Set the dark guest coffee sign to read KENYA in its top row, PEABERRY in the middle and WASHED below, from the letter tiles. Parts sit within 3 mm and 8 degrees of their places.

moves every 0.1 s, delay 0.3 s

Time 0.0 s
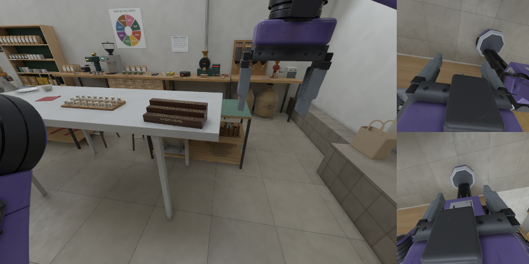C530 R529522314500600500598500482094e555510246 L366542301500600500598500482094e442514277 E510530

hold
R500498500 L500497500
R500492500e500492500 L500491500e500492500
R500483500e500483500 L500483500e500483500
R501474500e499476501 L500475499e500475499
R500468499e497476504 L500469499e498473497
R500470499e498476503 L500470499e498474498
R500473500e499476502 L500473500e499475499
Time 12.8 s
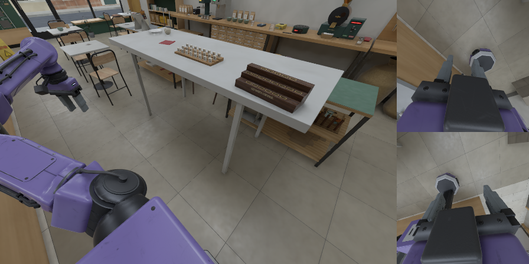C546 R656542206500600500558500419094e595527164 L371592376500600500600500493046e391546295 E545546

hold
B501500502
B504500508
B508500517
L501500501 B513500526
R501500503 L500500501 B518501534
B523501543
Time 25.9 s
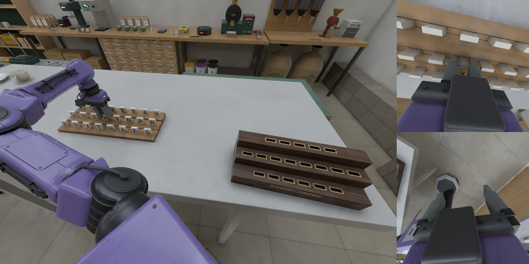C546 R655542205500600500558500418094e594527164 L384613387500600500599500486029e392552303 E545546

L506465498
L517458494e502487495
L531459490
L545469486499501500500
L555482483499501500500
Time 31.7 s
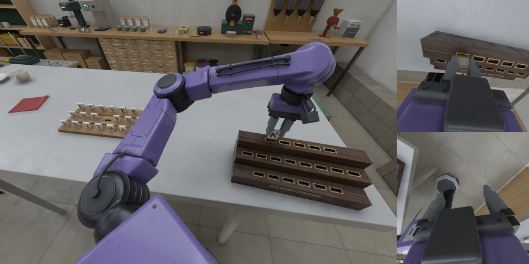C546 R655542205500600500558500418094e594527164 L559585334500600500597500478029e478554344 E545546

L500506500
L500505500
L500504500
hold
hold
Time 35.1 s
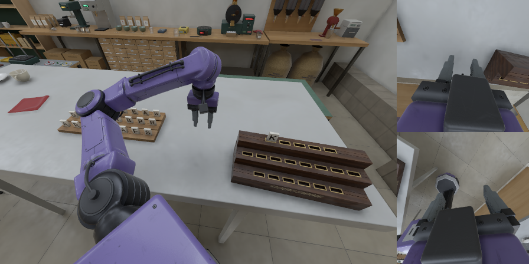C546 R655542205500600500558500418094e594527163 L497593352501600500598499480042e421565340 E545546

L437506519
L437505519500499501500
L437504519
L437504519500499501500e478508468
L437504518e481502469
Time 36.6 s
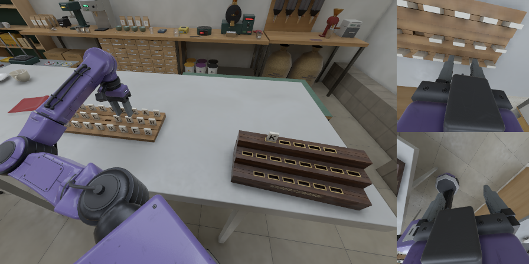C546 R655542205500600500558500418094e594527164 L413600377501600499599499484042e388574302 E545546

L438502518
L440502518
L449504516
L459506512
L473508508501499502500
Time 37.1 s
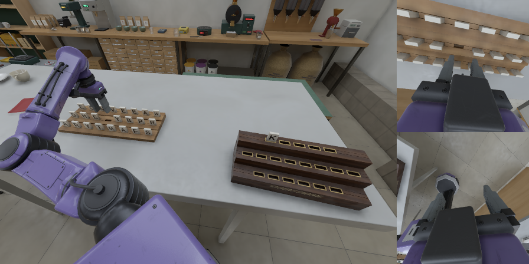C546 R655542205500600500558500418094e594527164 L385601385501600500599499486042e389574305 E545546

L484507505
L492505502
hold
hold
hold
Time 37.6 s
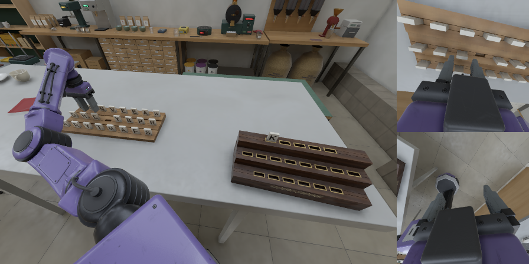C546 R655542205500600500558500418094e594527163 L370604389500600500599500487042e393575312 E545546

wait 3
L501508501
L502516501
L501520501
L500518500
L499514499
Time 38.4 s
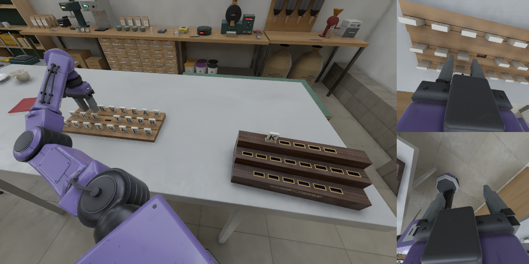C546 R655542205500600500558500418094e594527164 L370605389500600500599500487042e393575312 E545546

L500509499
hold
hold
hold
L500500500500500500472
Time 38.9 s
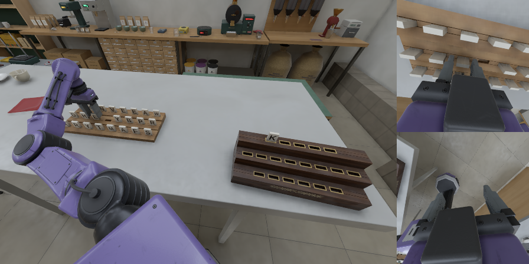C546 R655542205500600500558500418094e594527163 L370613389500600500599500487042e392577310 E545546

hold
hold
hold
L500496500
L500489500
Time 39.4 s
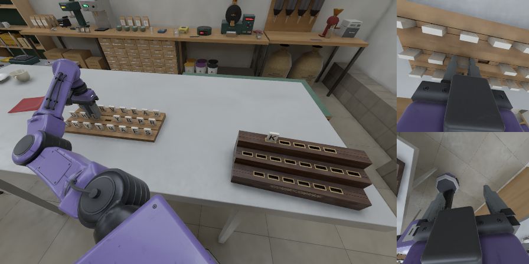C546 R655542205500600500558500418094e594527163 L370613389500600500599500487029e392577310 E545546

L504478499
L511466497
L524462493
L540467488
L553478484499501500500
L561488481
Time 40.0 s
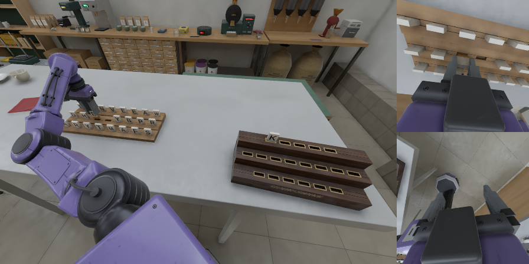C546 R655542205500600500558500418094e594527163 L372606389500600501599500487029e392575310 E545546

L565494481
L566497481499501498500
L566498481
L565498480
L566498480499501499500
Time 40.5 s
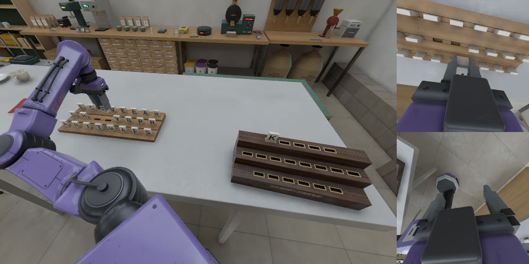C546 R655542205500600500558500418094e594527164 L394596382498600501599502486029e388570303 E545546

L566498480
L566497480
L566497480
L566497480500501499500e510499522
L566498481e513503528
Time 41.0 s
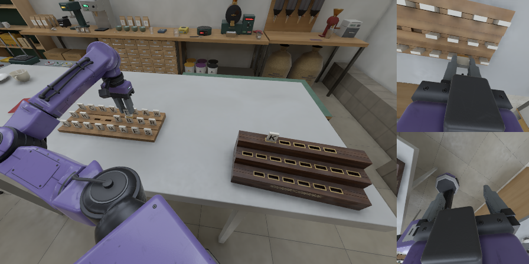C546 R655542205500600500558500418094e594527164 L424595374499600500599501484029e388565302 E545546

L566497481500501499500
L566497481499501499500
L566497480
L566496480
L565495481500501499500
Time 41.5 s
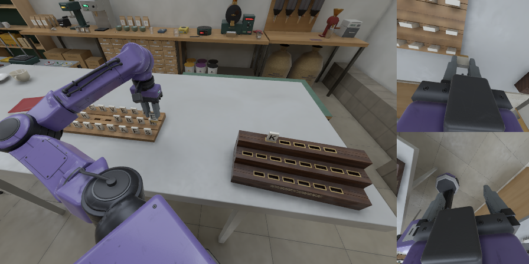C546 R655542205500600500558500418094e594527164 L453593365499600501599501483029e393563312 E545546

L565493481e549519547
Re501499500 L565491481e553511543
L564487481500501499500e556499536
L564482481e557485530
L564477480500501500500e557474524
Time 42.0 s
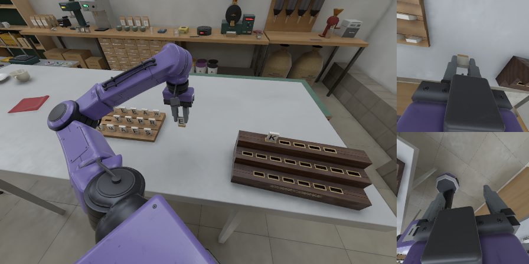C546 R655542205500600500558500418094e594527163 L482591357500600500598500482029e409568332 E545546

L561475482e554467516
L559472482e552459508
L558471483500501499500e550456501
L558470483
L559473483
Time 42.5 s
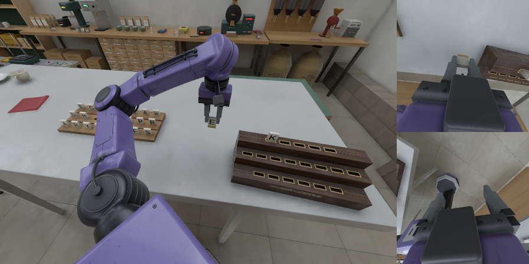C546 R655542205500600500558500418094e594527163 L511583348499600500598501481029e435562345 E545546

L561477482
L562483482500501499500e560482488
L564490482e561490485
L562502483e559499484
L559516484e554508485
